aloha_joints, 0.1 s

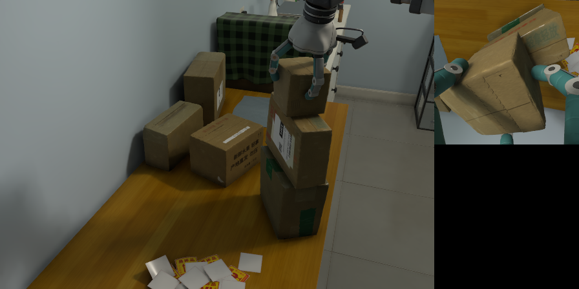R joints 24 13 9 -8 -78 -86, 505 -239 386, 13 -20 -97, 47 87 -12, 92, tips 0 -61 147, 37 22 147, -49 29 146. Torso joints 884. Camera 403 592 724, 29 -80 -52, -94 -33 -1
[0.420, 0.013, 0.009, -0.137, -1.367, -1.493, 0.64, 0.000, -0.061, 0.147, 0.037, 0.022, 0.147, -0.049, 0.029, 0.146, 0.884]

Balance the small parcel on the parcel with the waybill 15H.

[0.419, 0.013, 0.009, -0.138, -1.367, -1.493, 0.54, 0.000, -0.047, 0.147, 0.034, 0.018, 0.146, -0.036, 0.013, 0.145, 0.879]
